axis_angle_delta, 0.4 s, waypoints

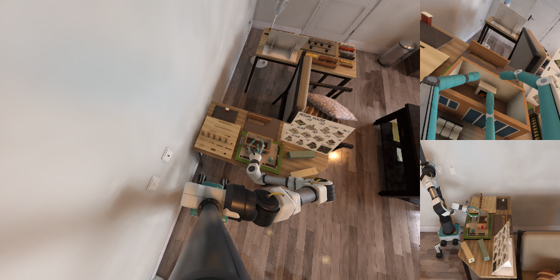R 489 -293 143, 91 -13 -38, -15 -99 -1, 42, tips 0 -27 200, 24 14 200, -24 14 200. Base. Camera 29 0 1213, 35 8 -93, 20 -98 -1

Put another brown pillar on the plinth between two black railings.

position: -1.7 17.1 -0.2; rotation: -0.78 -0.63 -0.05 0.9; thumb: 0.0 0.0 0.0; index: 0.0 -0.1 0.0; middle: 0.0 0.0 0.0
base: 0.0 0.0 0.0
